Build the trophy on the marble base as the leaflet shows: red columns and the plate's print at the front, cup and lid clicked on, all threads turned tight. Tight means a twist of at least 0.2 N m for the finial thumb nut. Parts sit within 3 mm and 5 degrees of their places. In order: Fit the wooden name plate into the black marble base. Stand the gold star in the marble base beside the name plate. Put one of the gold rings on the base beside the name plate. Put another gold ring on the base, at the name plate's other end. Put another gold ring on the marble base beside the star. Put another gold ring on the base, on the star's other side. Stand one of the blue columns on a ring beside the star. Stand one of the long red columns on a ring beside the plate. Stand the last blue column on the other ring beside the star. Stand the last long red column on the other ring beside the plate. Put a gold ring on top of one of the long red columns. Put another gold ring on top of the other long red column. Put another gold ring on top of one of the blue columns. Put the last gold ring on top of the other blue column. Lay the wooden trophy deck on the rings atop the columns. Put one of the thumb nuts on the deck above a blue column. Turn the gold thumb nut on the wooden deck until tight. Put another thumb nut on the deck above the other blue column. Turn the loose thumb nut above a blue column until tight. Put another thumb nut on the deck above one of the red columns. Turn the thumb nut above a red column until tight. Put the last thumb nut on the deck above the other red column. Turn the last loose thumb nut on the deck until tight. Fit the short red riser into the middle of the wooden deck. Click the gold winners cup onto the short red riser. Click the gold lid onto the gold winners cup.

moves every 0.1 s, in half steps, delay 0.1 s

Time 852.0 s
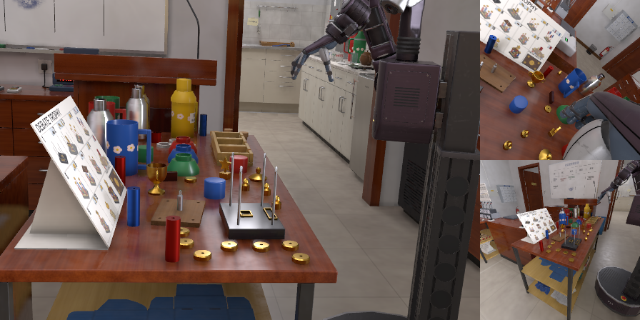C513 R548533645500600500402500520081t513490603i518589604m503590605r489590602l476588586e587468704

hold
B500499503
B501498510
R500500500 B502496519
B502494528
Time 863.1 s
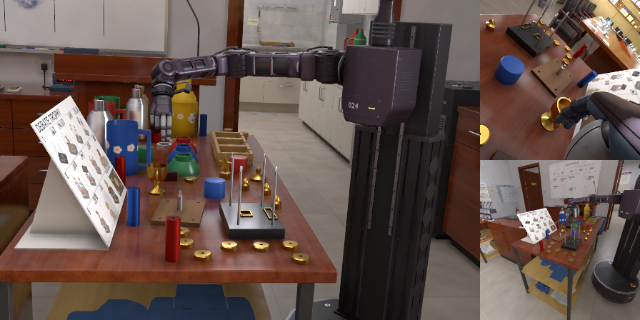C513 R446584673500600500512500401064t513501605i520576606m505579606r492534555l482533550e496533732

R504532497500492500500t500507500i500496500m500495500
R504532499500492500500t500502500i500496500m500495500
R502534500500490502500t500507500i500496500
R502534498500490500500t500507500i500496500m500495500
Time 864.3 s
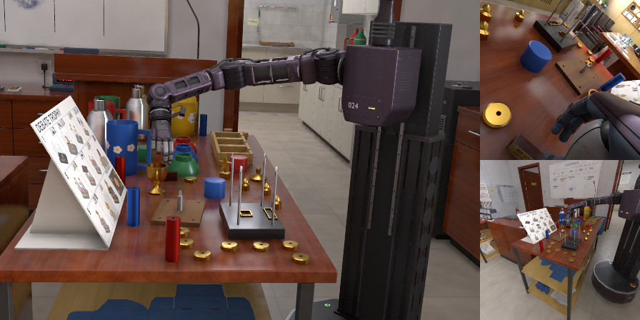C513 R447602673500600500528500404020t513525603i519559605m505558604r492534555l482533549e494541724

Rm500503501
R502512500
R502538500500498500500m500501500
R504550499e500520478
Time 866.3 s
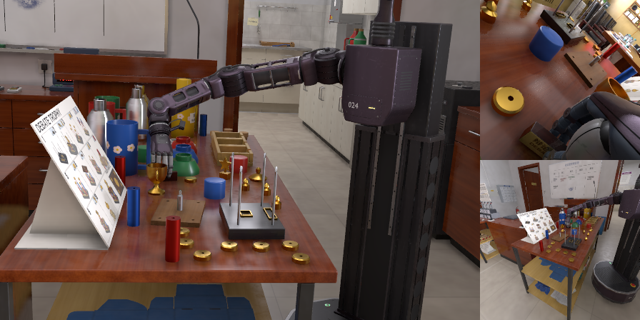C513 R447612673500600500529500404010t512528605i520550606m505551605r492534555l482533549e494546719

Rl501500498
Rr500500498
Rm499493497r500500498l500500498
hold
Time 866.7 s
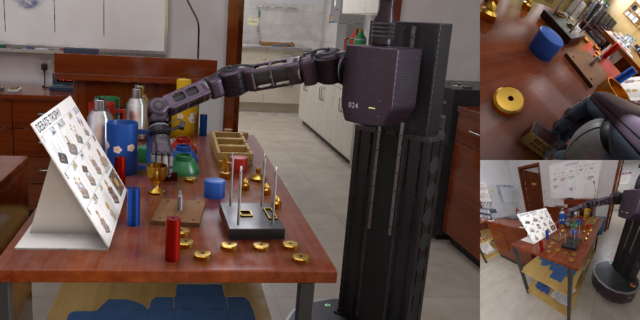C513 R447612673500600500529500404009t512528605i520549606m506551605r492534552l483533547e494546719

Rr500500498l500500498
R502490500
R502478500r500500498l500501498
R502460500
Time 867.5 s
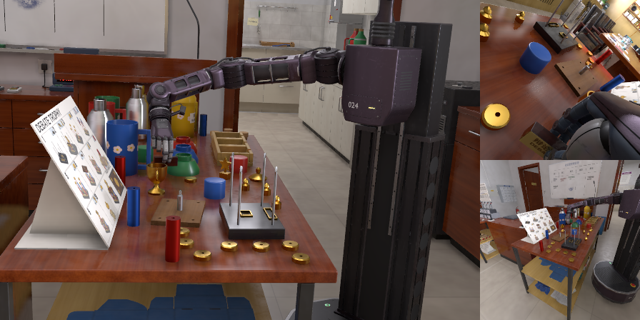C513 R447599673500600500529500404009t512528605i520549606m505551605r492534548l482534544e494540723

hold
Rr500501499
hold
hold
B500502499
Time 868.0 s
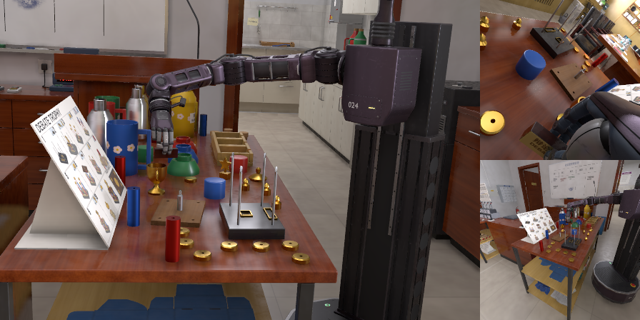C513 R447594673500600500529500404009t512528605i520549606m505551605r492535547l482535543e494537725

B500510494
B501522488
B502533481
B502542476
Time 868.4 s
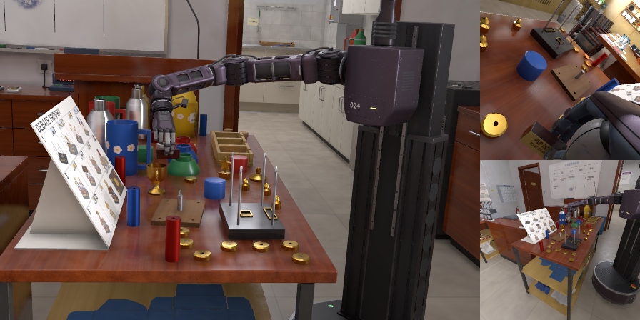C513 R449595673500600500527500404009t512528605i520549606m505551605r492536547l482535543e498537724

B502550471
B503557466
B504560464
B504564462
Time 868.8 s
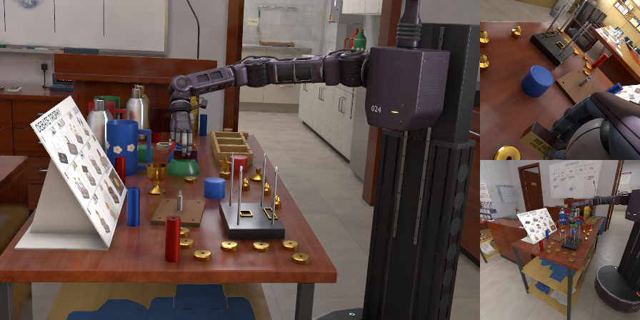C513 R464594671500600500518500402009t512528605i520549606m505551605r492536547l482535543e516537718

B504565462
B504564463
B504562464
B503555467
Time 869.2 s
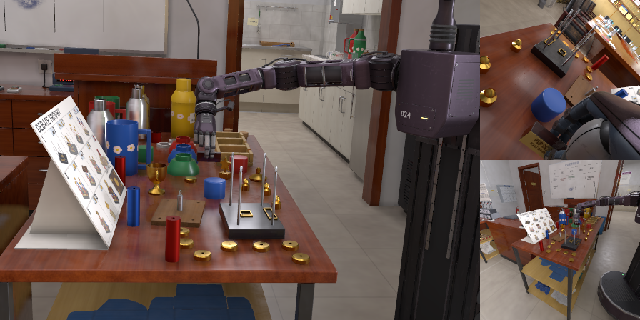C513 R481594667500600500507500400009t512528605i520549606m505551605r492536547l482535543e539537707

B503548471
B502541476
B501531482
B501520488
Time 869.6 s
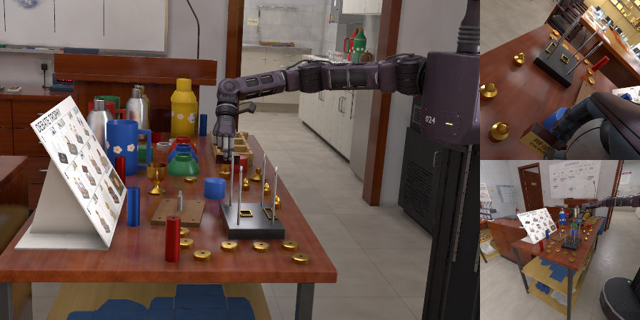C513 R495594662500600500498500400009t512528605i520549606m505551605r492536547l482535543e556538697

B501509495
hold
hold
hold
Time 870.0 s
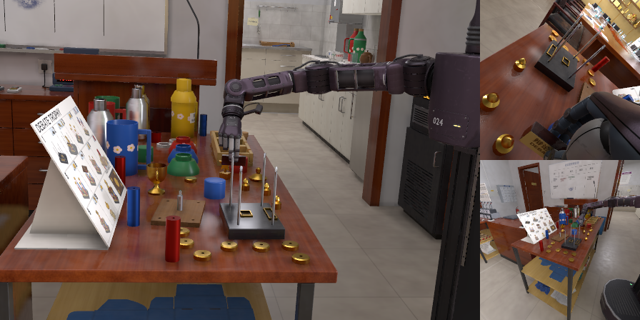C513 R498594660500600500496500400009t512528605i520549606m505551605r492536547l482535543e560538694

hold
hold
hold
hold
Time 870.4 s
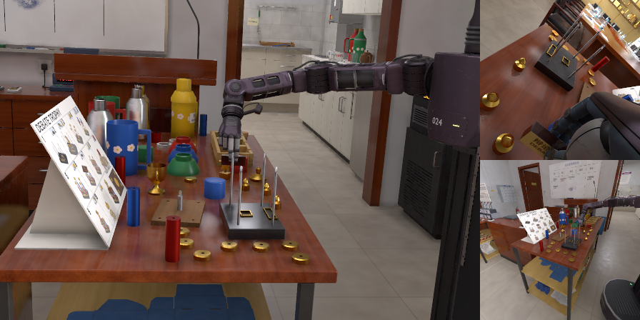C513 R497594660500600500496500400009t512528605i520549606m505551605r492536547l482535543e559537694

R504456489500514500500
R509416476500530500500
R520414447500536500500
R529438421500536500500
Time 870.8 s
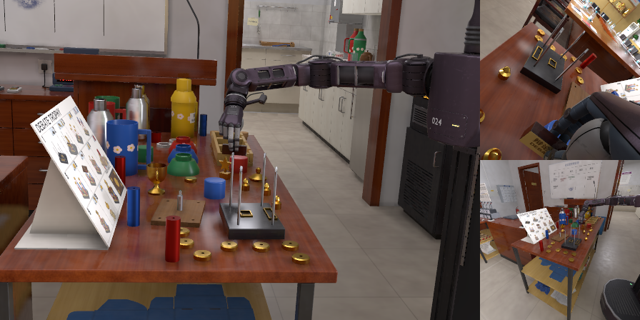C513 R498586658500600500485500401009t512528605i520549606m505551605r492536547l482535543e562534699

R530454404500534500500
R531462398498534498500
R533466398498534498500
R535468397498534498500
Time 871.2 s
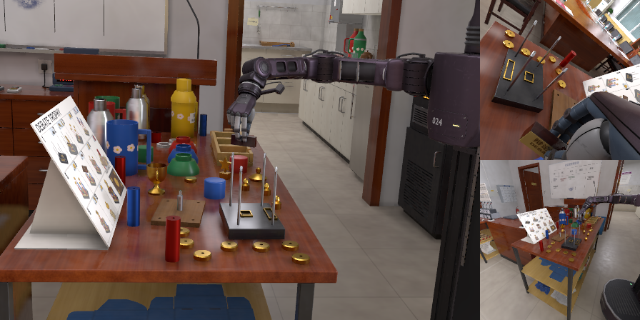C513 R505575637500600500458500409009t512528605i520549606m505551605r492536547l482535543e564530701

R535468397498534500500e475478466
R532468396498534500500e469474457
R532468396498532498500e465474446
R533468398500532498500
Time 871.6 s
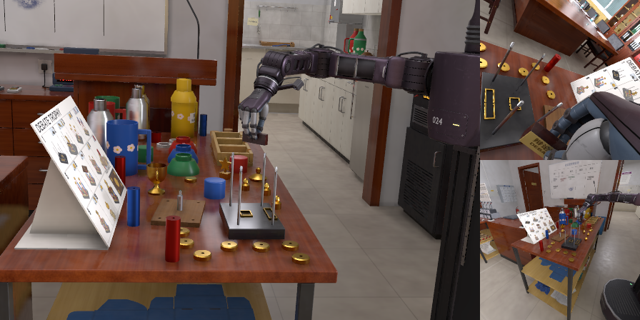C513 R512568616500600500438500422009t512528605i520549606m505551605r492536547l482535543e559526695

R533468398500534500500
R533474398498536500500
R532502404498542500500
R528536417498546500500e473490405
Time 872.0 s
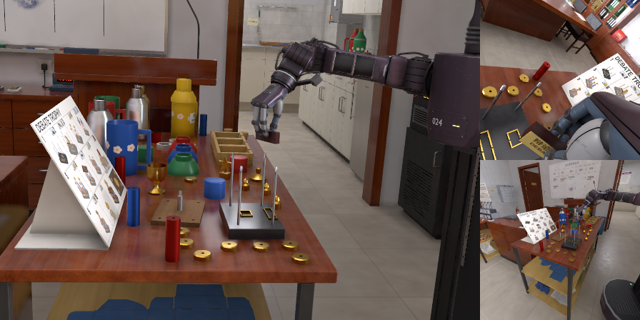C513 R518562595500600499420499440009t512528605i520549606m505551605r492536547l482535543e551521678

R520572445498544500500e482490420
R509594476500540500500e488506441
R503606495498536500500e490534459
R502610500498534500500e491538457
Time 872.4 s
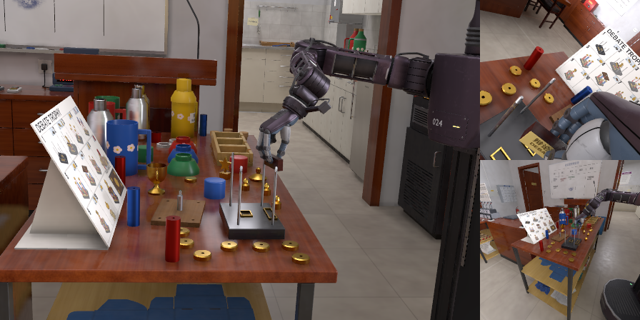C513 R521579585500600499406500467009t512528605i520549606m505551605r492536547l482535543e547520662

R502610500498532500500e493544456
R504600497500530500500e497554456
R504564499500520500500e499538476
R504524501
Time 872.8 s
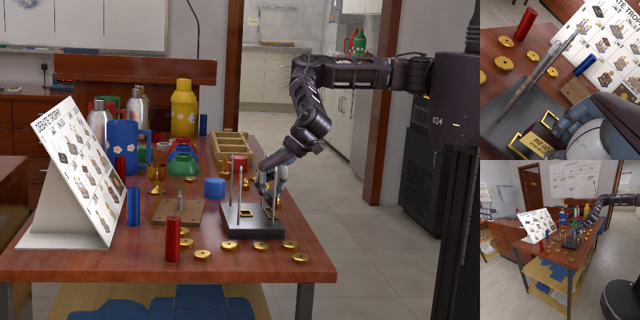C513 R522601585500600498401500489009t512528605i520549606m505551605r492536547l482535543e546530653

hold
hold
hold
hold
hold
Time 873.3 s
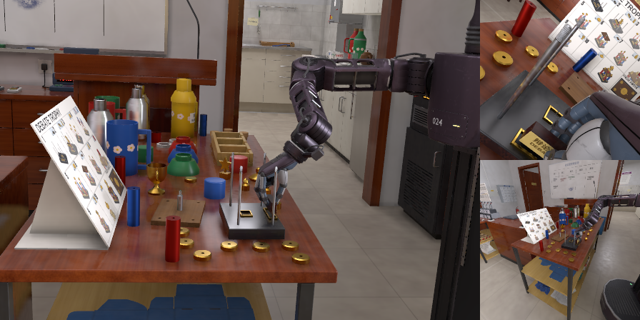C513 R522602585500600498401499490009t512528605i520549606m505551605r492536547l482535543e546532652

R502498500
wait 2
R502502500501500504500
R504504499500500508500
R506502499500500508500
R504500499501500504500
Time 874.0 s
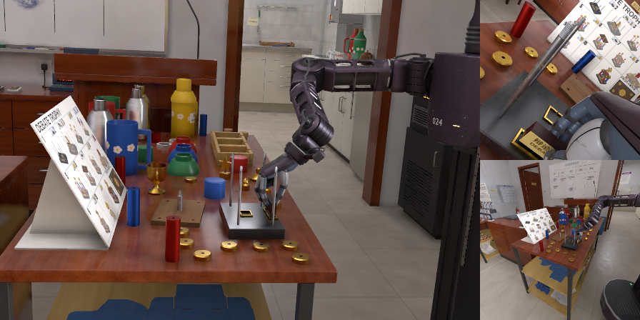C513 R522603585496600498401496490009t512528605i520549606m505551605r492536547l482535543e546533651

hold
hold
hold
R502506500
R502514500t503516494i499491497m499492496
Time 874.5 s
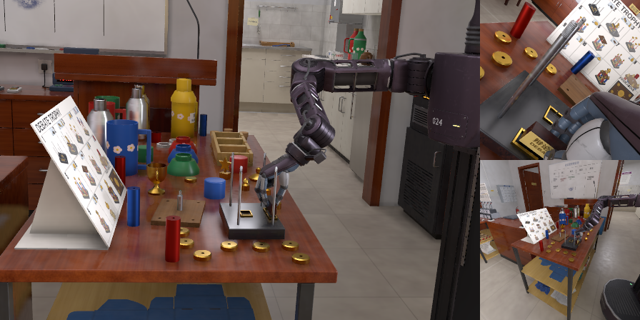C513 R522603585495600498401495490009t512528605i520549606m505551605r492536547l482535543e546533651

R502512500
hold
R502500500
hold
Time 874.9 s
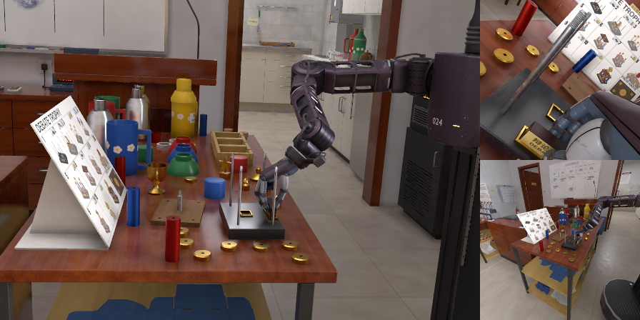C513 R522605585495600498401495490009t513528605i521549606m504550605r492536547l482535543e546534651

hold
R502502500
R502504500t502512496i499494498m500495498
R502504500t501504499i500498499m500498499
Rt500499500i500501500m500501500
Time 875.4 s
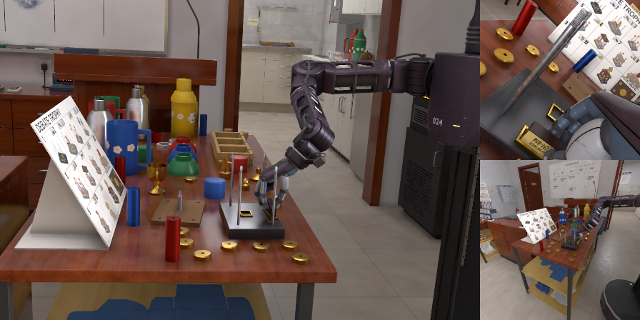C513 R522605585495600498401495490009t513528605i521549606m504550605r492536547l482535543e546535651

Rt500497500i500503500m500503500
Rt500495500i500505500m500505500
Rt500493500i499509500m500508500r500500503l500500501
Rt500495500i499506500m501504501r500499503l500498504
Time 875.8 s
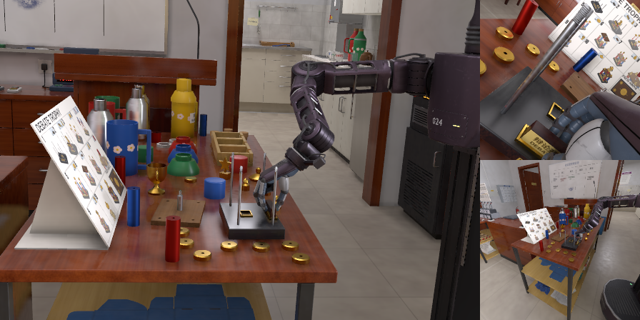C513 R522606585495600498401495490018t513524605i521554606m504555605r492535547l482535543e546535651

R502498500m501502500r500499506l500499503
Rt500500499
Rt500501500r500499504l500500501
Rr500500502l500500501
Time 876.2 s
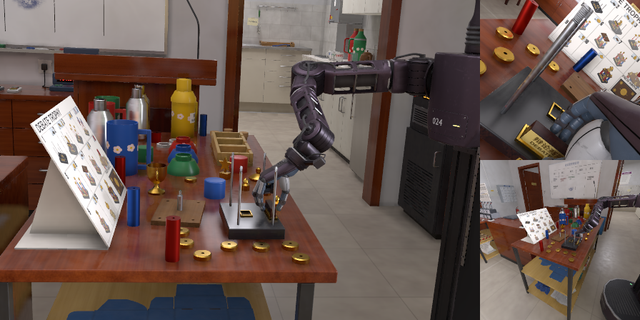C513 R522606585495600498401495490025t513520604i520559606m505558605r492534553l482534546e546535651

Rl500500501
Rl500500501
Rl501499503
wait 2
R502452500500496500500e497456505
R502404500500490500500e500418512
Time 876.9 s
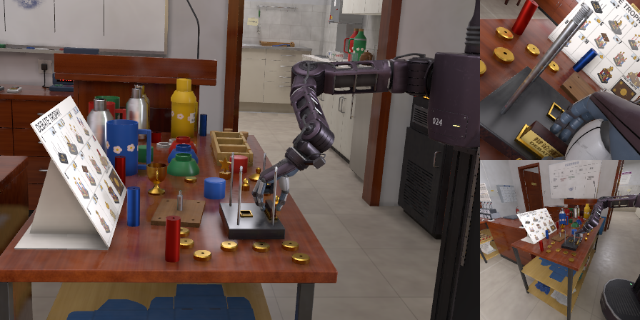C513 R522606585495600498401495490025t513521605i520559606m505558605r492534555l482533550e546535651

R504384499502484500500e503416528
R504384501502480498500e509426533
R500386508502478498500
R496396521502476498500
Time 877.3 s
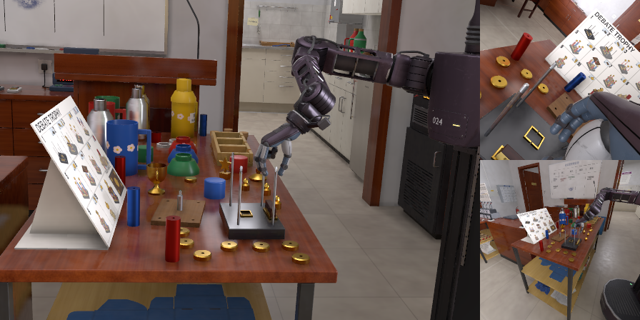C513 R522581586496600498403496478025t513521605i520559606m505558605r492534555l482533550e546518656

R488426551502472498500
R478462582500472498500
R473496601500474500500
R472518605502478500500i500499499
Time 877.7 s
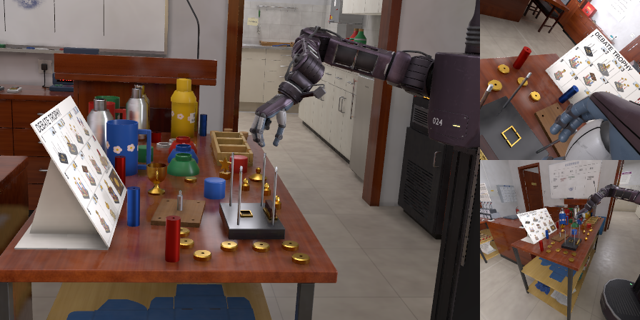C513 R519568596498600498408497461025t513521605i520559606m505558605r492534555l482533550e551512672

R474530603502478500500
R473530601502480500500
R472530605502480500500
R472530605502478498500
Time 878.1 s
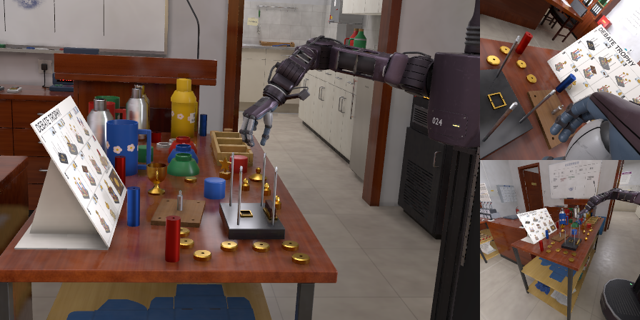C513 R512573618498600498415497447024t513521605i520558605m505558605r492534555l482533550e559519693

R472532605502478498500
R472532604502480500500
R472530605500480502500
R474530603502478502500
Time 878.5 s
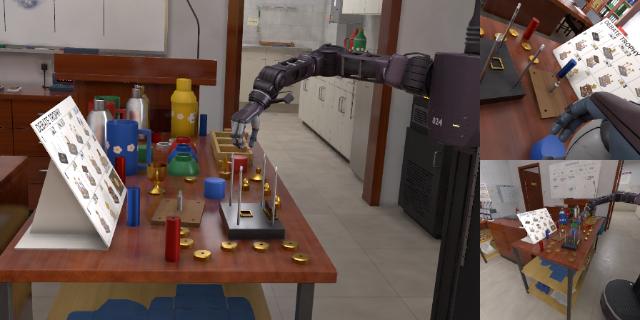C513 R505581643500600499425499433024t513521605i520558605m505558605r492534555l482533550e568525705

R472530605502478500500
R472530604502478500500
R472530604502478500500e496508499
R472530604502478500500e483506485
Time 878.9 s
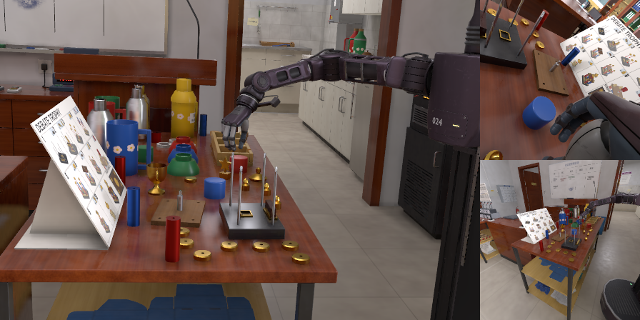C513 R498588666500600499437499423024t513521605i520558605m505558605r492534555l482533550e571529709

R471530602502478500500
R472528595502480502500
R483516560502488502500
R496504519
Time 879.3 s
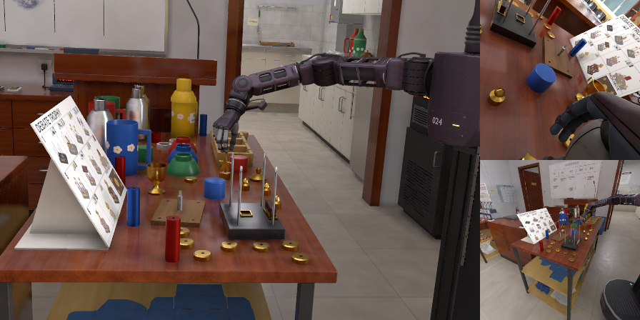C513 R492594686501600500448500414024t513521605i520558605m505558605r492534555l482533550e566532703

hold
hold
R502498500
R500504500
